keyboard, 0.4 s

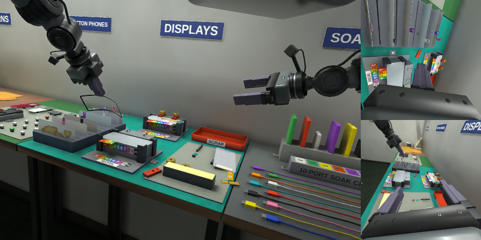R 189 65 650, -80 26 54, 43 -38 82, 94. L -255 127 750, 24 78 57, 30 -62 73, 0. Base. Camera 316, 3 25 97, 99 -10 0

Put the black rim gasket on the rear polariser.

L> d34 f13 s44 i15 l6
